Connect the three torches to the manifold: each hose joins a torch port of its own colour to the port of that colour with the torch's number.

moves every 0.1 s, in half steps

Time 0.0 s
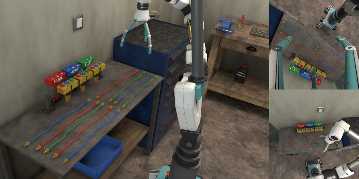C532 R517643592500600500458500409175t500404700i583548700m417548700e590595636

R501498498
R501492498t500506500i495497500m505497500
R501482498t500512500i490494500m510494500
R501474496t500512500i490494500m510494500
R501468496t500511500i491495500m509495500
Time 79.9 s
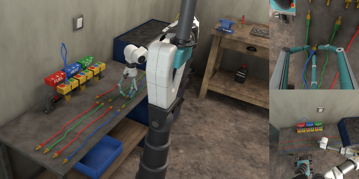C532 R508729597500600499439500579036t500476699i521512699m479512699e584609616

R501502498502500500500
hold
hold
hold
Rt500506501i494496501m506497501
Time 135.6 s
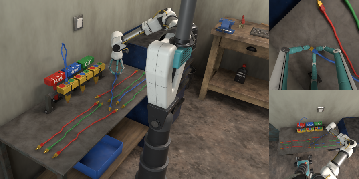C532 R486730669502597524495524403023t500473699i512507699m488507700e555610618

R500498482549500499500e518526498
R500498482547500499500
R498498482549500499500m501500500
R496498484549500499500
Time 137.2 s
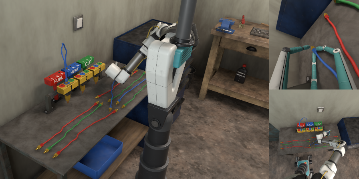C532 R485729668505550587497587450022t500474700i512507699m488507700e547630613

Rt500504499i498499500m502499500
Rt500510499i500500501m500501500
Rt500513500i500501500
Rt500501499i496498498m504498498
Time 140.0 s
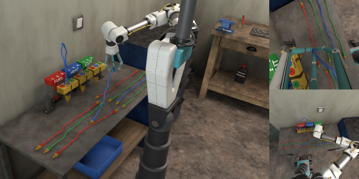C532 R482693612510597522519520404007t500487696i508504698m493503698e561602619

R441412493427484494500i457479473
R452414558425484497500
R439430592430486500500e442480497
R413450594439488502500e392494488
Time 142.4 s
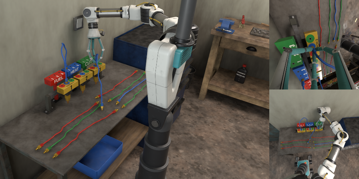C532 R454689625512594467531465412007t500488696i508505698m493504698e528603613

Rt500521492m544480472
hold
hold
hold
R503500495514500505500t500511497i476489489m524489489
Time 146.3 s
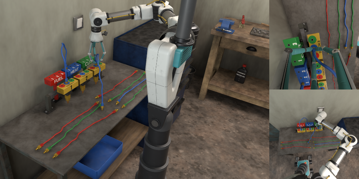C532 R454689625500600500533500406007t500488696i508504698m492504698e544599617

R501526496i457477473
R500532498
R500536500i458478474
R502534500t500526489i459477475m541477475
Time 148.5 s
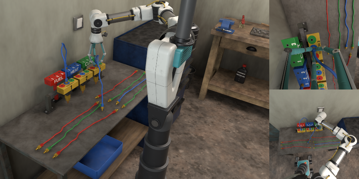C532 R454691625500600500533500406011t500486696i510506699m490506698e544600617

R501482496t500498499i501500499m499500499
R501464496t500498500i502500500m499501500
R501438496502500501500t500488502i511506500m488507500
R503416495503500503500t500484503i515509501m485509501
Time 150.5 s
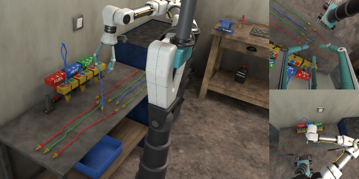C532 R474670561494599488452486414047t500469699i525515699m475515699e557592619

R500612428471574482500
R500630473476564483500
R498642509483550488500
R496644526488534491500e508562500
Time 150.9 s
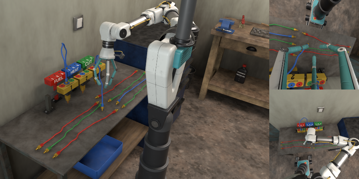C532 R474690556497597477424482437047t500469699i525515699m475515699e553600619

R490634529495520495500e500556498
R488620527498510499500e491546496
R489598523
R490576519
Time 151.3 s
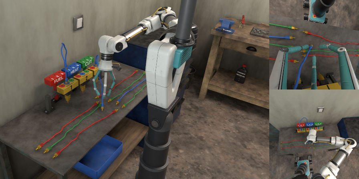C532 R472709560497597475420482442047t500469699i525515699m475515699e551608618

R494546512
hold
R500508500
hold
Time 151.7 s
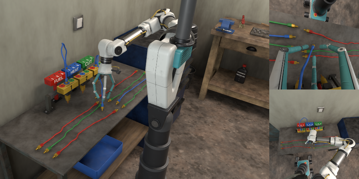C532 R471714562497597475420482442047t500469699i525515699m475515699e550611618

hold
hold
R503518495497496507500
R505538495495494514500
R507554494493492516500
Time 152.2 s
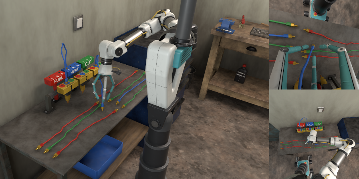C532 R471715561495596474421481442047t500469699i525515699m475515699e552612618

R505556495493494514500
R501548496496494509500
R497536497
hold
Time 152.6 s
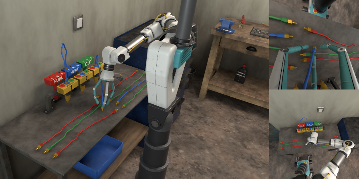C532 R471724561490595471425473440047t500469699i525515699m475515699e554616617

R499508496
hold
hold
hold
R501500498t500505500i496497500m504498500
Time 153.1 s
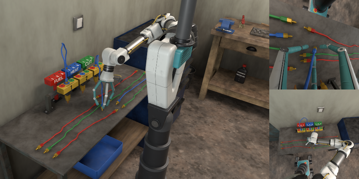C532 R471725561489595471425473439047t500469699i525515699m475515699e553617617

Rt500511500i491495500m509495500
Rt500512500i490494500m509494500
R500498498t500512500i490494500m509494500
R500496498t500511500i490495500m509495500
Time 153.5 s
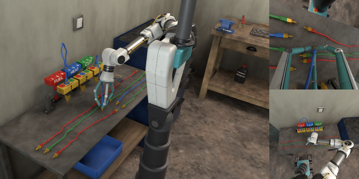C532 R471726561490595471425473439021t500483699i515508699m485508699e554617617

Rt500505498i494497498m506497498
Rt500515494i481489491m519489492
R501496496t500526488i467481481m533481482
Rt500533484i459477475m541477476
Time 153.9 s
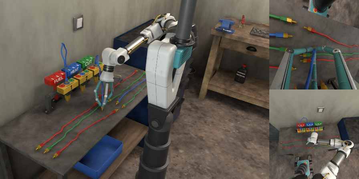C532 R471725561490595471425473439008t500490698i509505698m490506698e553617617

hold
Rt500531486i460476476m540476476
Rt500530486
R501494498
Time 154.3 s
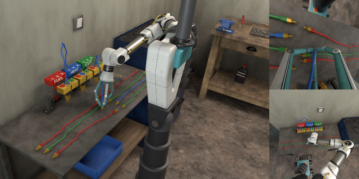C532 R471725561489595471425473439007t500492697i508506698m490506698e553617617

R500482500500504500500
R501464504501508498500
R499440506503516495500e512468506
R500416510504522491500
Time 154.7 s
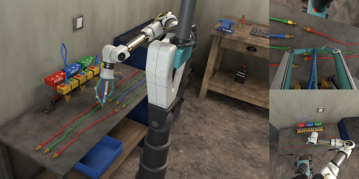C532 R471720562489595472422474443007t500492697i508506698m490506698e555615618

R498392517506530490500
R498372525507538488500
R496360536507544488500
R494354543507548488500
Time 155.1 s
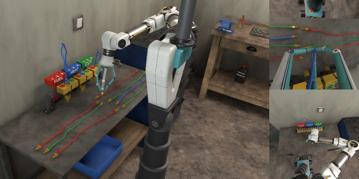C532 R470700567490597478410481460007t500492697i509506698m490506698e558607619

R492352547506552490500e531440503
R491352549506554490500
R490352554504556493500
R488352554505558495500
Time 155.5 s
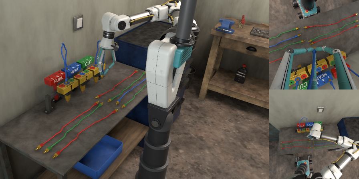C532 R469677576488598484402486487007t500492697i509506698m490506698e562598619

R488352556503558495500e522448497
R488354556503558497500e513448495
R487356560503558497500e513448495
R484358563504558499500
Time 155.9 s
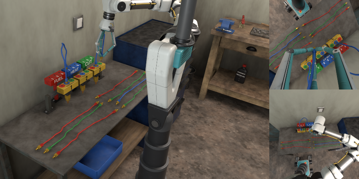C532 R467658584486598489402488515007t500492697i509506698m490506698e564590619

R479364571503556503500
R471374579502554508500
R456398592501550512500
R437422599499544515500
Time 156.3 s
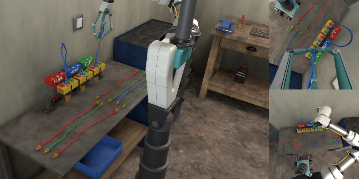C532 R461636599479598495413484546007t500492697i509506698m490506698e564584618

R409450593503536512500e446480496
R382470577506530507500e412476492
R363486557511524502500e379474485
R355504540511520495500e359478475
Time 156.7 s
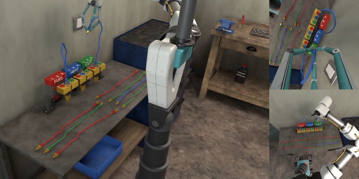C532 R442632612476597501422480559007t500492697i508506698m490506698e552580617

R365536529514516489500
R382572521514514482500
R417608513515510478500
R448632506514506474500e398538468
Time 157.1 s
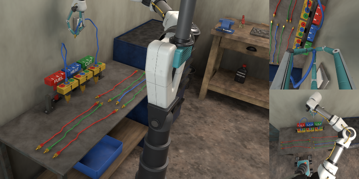C532 R425643617486599509425484564007t500492697i508506698m490506698e529580611

R475644500514504472500e417548472
R489646496512502473500e426550472
R494638493509502477500
R494626491508502482500
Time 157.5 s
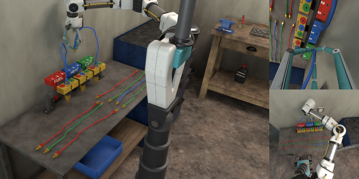C532 R423666617501599514424492564007t500492697i508506698m490506698e516587606

R495602489
R495578487503500495500
R497546488
R500522492
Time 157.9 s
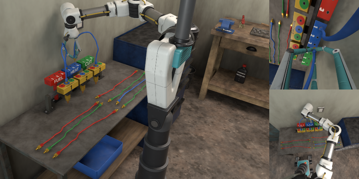C532 R423679616505599516424493564007t500492697i508506698m490506698e511594604

R501506494
hold
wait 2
R499502496499500502500
R499506494
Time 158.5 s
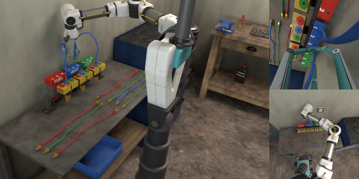C532 R422680616504599516423493564007t500492697i508506698m490506698e511594604

R499510496497500503500
R501512496
R501514498
R501516498500500500500
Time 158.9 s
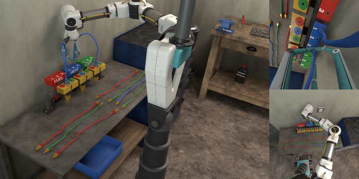C532 R422682615503599514424493564007t500492697i508506698m490506698e511596605

R501518498
R501520496
Rm541477476
Re498504499
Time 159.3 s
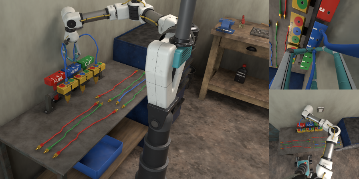C532 R422684615503599515424493564007t500492697i508506698m490506698e511597604

R501510498
hold
hold
hold
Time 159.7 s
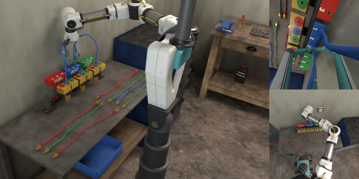C532 R422685615503599515424493564007t500492697i508506698m490506698e511597604

hold
hold
R501504498492500502500
R502502500484500504500t500525489i466478480m535480481
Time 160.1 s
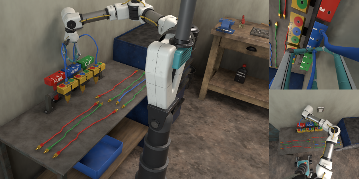C532 R422685615503599515424493564007t500492697i508506698m490506698e511597604

R504502501477500505500t500522491i470480484m531482484
R504504501475500506500t500520492i473482486m528484486
Rt500518493i475484487m526486488
R501504496t500516494i477484488m524487489
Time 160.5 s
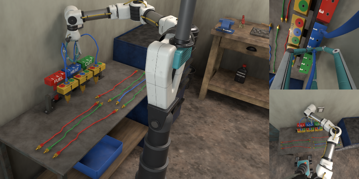C532 R422685615500600503424498565008t500491697i509506698m490506698e513598606

Ri478485489m523487490
Rt500515495m522488491
Ri479486490m521488491
Rt500514495
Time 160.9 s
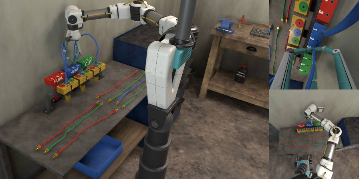C532 R422685615500600501424499565008t500491697i509506698m490506698e513599606

Rt500518493i475484488m525486489
R501510494t500529486i462477477m538479479
R503516493t500531485i460476475m540478477
R503522493t500531485i460475475
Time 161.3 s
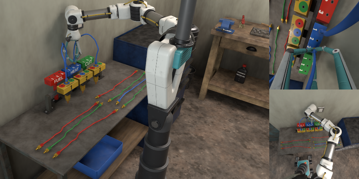C532 R422685615500600501424499565007t500492696i508506698m491506697e513599606

R503528493498500499500t500530486m540477477
R504534493
R504536493i460476475m540476476
R504536493
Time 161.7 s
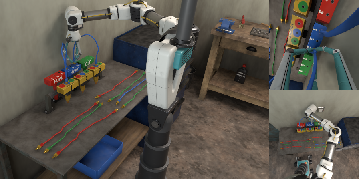C532 R422686615499600501424499565007t500492696i508506698m491507697e513600606

hold
R503518493
R503512493
R503506495
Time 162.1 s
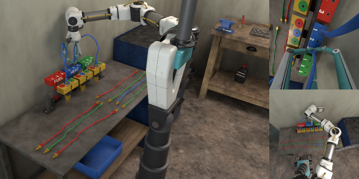C532 R422687615499600501424499565007t500492696i508506697m490506697e513600606

R503502495e500498500
Re502494500
R503502493
hold
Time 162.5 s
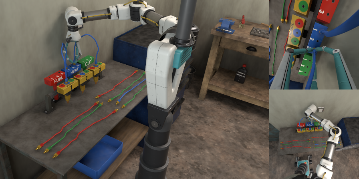C532 R422687615500600501424500565007t500492696i508506698m490506697e513599606

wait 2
R503500495
R503498495
R503496495
hold
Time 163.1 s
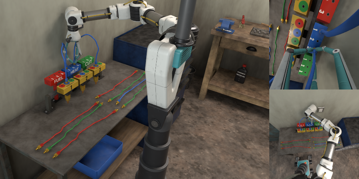C532 R422687615500600501424500565007t500492696i508506698m490506697e513599606

hold
R503498495t500516494i478487490m521487491
Rt500499500i499500500m500500501
Ri501500500m499500500
R503496495t500498500i501500500m499500500
